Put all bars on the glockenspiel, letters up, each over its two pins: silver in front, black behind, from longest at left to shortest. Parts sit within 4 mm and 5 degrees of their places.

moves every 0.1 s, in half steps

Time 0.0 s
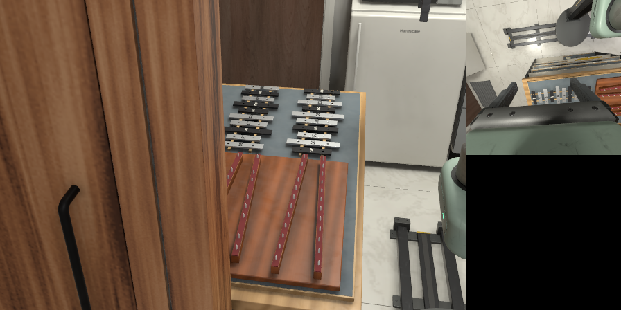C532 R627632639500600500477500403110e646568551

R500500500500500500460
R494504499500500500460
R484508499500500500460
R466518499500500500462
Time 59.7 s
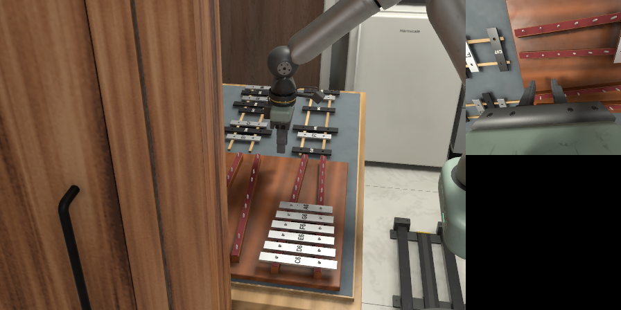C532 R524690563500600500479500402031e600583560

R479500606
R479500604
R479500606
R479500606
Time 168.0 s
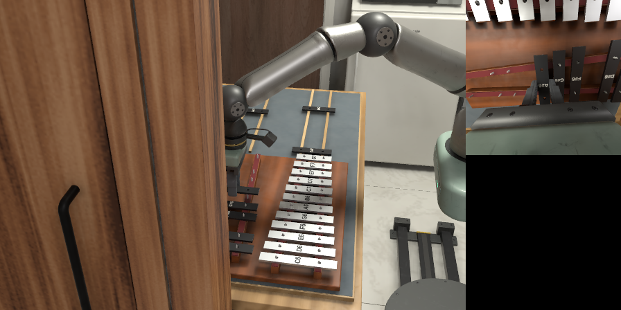C532 R493697524500600500480500402023e574615557

R500518502
R500520500
R500516498
R500510498
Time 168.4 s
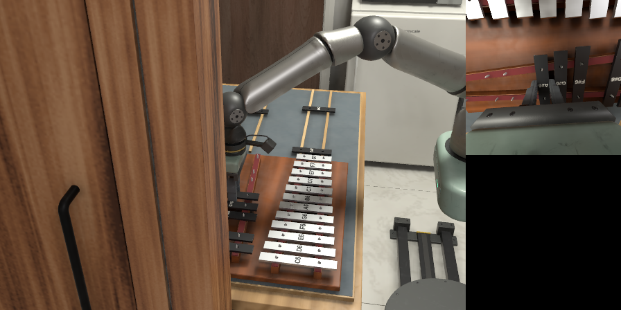C532 R493701524501600500479500402023e573617556

R500504500
hold
hold
R500500500500500500503
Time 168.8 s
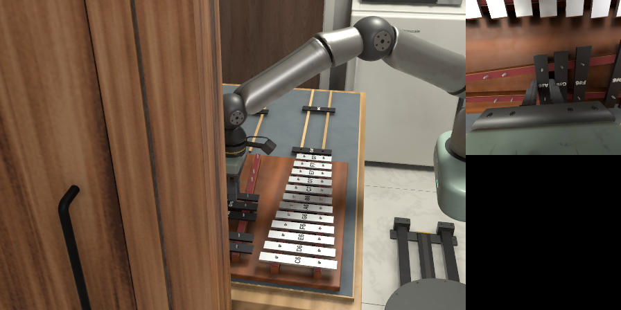C532 R493702524501600500479500402023e573617556

hold
R500498500
R500490500
R502478500
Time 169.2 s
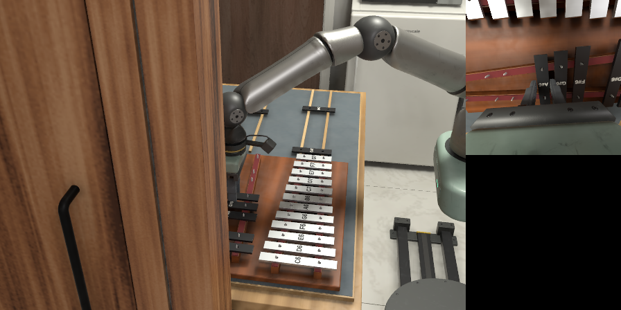C532 R493702524501600500479500402026e573617556

R507462508
R517450518e520464523
R538456541
R556470563500500500505
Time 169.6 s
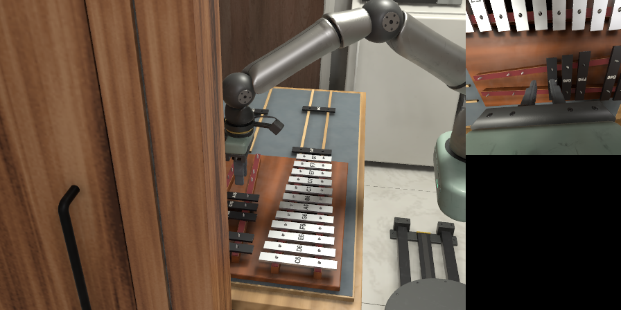C532 R499692531500600500479500402026e578608561

R564484571
R568496574
R567500576
R568500574
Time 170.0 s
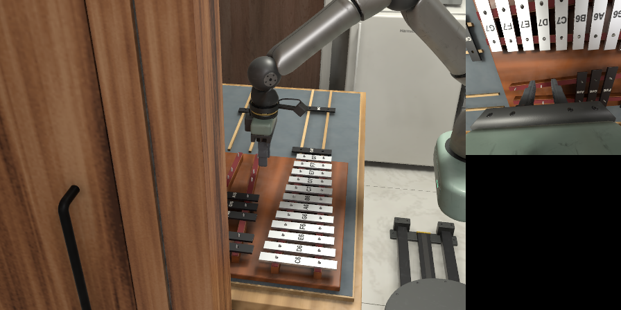C532 R514690548500600500479500402031e590593571

R568500574
R570500575
R568500574
R568500574
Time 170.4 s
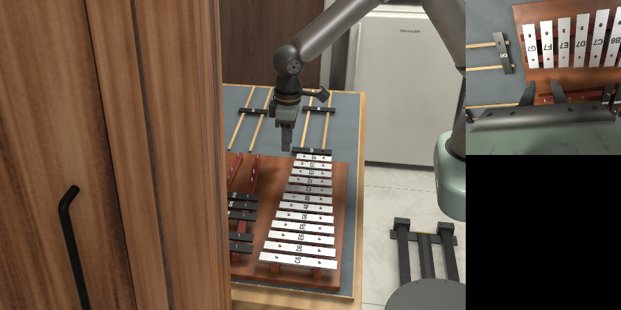C532 R529691564500600500480500402031e602584578

R568500574
R566504574
R561526569
R553546559500500500500
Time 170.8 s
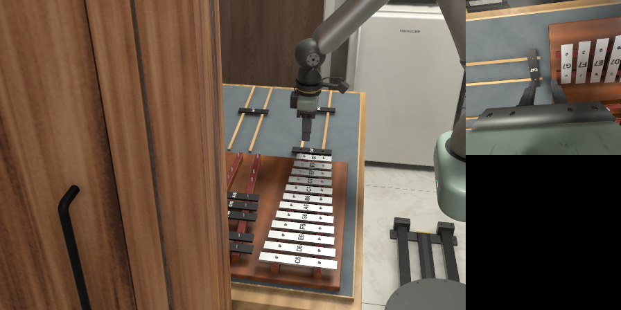C532 R543695580500600500479500402031e612578583

R533552536
R515546516
R505530505
R502514502
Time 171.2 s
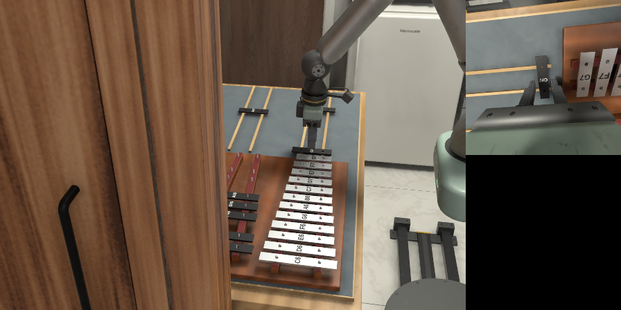C532 R547703584500600500479500402031e610580585

hold
R498502500
hold
hold
R500510500500498500500
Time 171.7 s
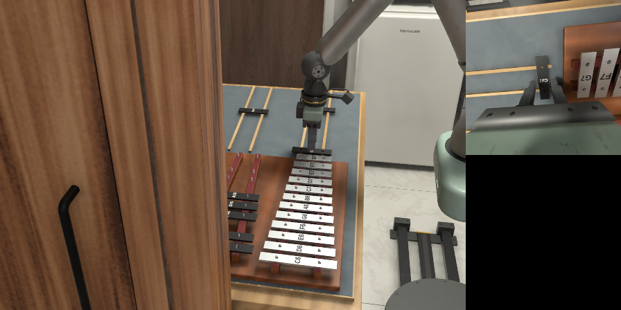C532 R547703584500600500479500402031e610580585

R500518500
R498524500
R500522498
R500516500
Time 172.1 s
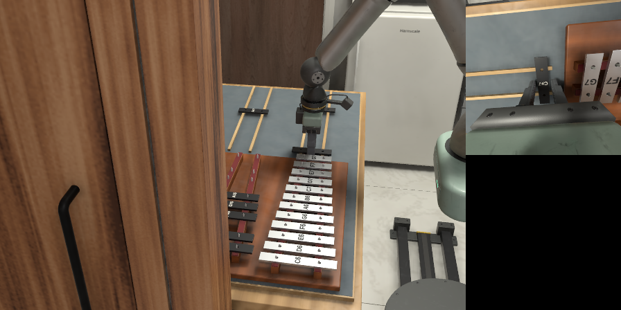C532 R546708584500600500480500402031e607582586

R500510500
R500504500
hold
R500500500500500500497
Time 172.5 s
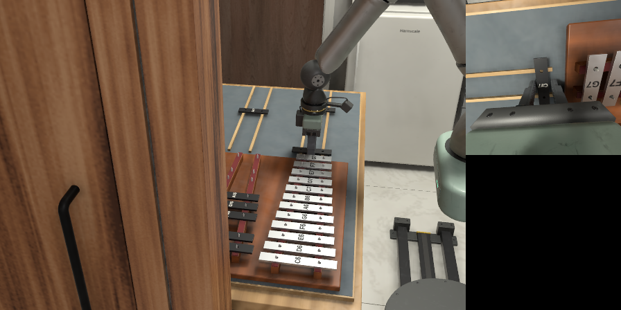C532 R546709584500600500480500402031e606582586

R500500500
R500500500500500500497
hold
R500500500500500500497
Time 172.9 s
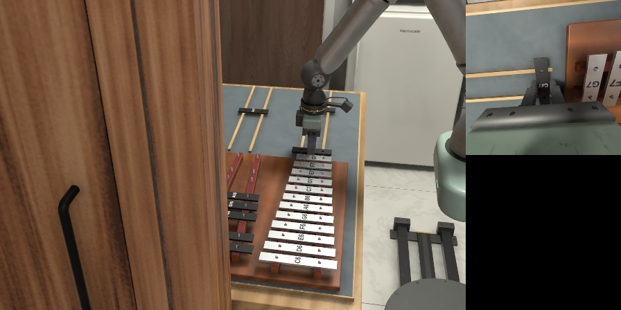C532 R547709584500600500480500402025e606582586

hold
R500500500500500500497
hold
R500498500
R500488500
R500474500
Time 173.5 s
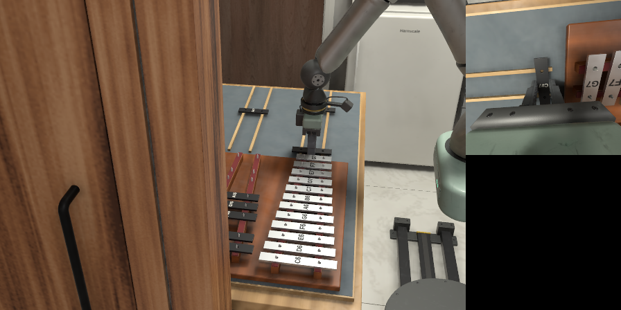C532 R547709584500600500480500402023e606582586

R498450500
R491430494
R469428473
R443440453
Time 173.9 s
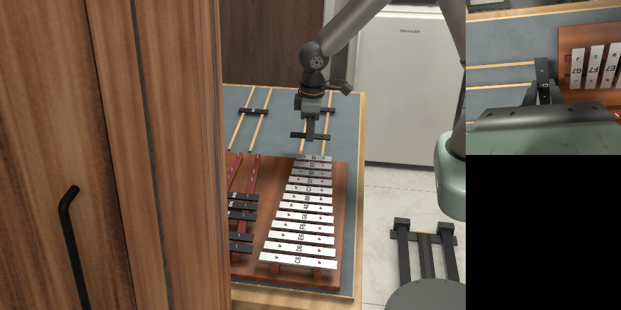C532 R543695581500600500480500402023e613578584

R425466439
R419490431e443530490
R415500428
R415502430
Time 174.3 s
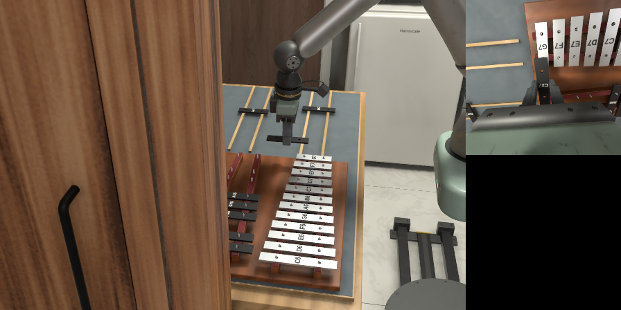C532 R526690567500600500480500402023e601584580

R415500428
R415502430
R417506431
R420512433
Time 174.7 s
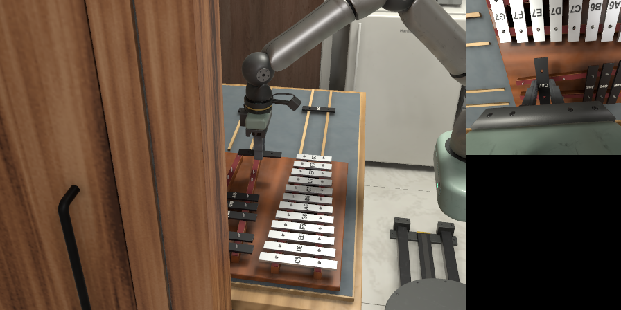C532 R507691550501600500480500402023e587596573

R436524447
R456532466
R477526483500502502500
R493514494
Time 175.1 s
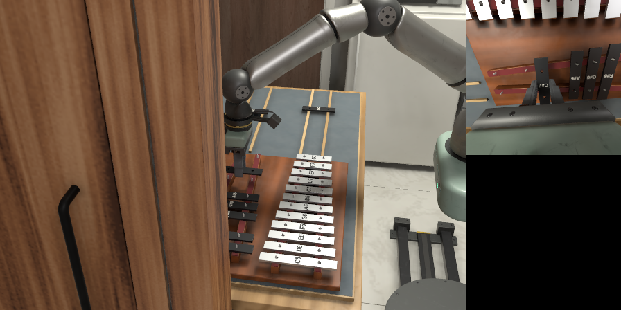C532 R497697542500600500480500402023e578607567

R500504500
hold
hold
R500500500
hold
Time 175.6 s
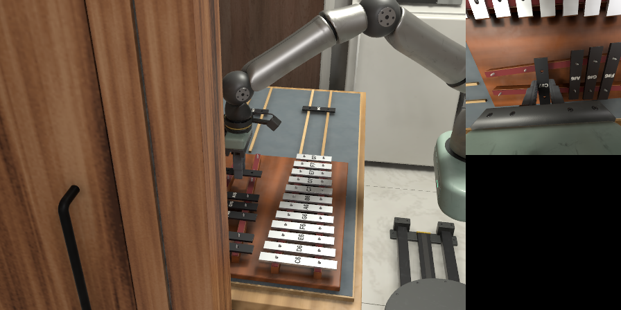C532 R497697542500600500479500402023e578607567

R500506500
R500514500
R500520500
R500520500
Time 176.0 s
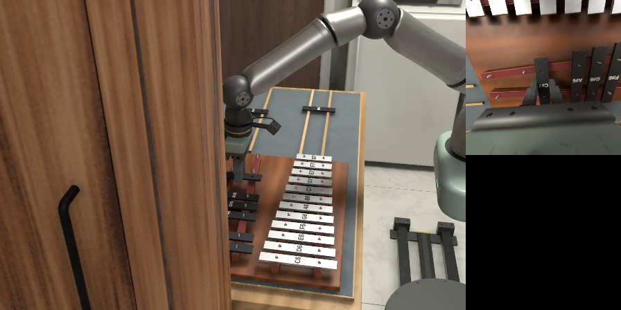C532 R497700542500600500480500402023e577608567

R500514500
R500510500
hold
hold
hold
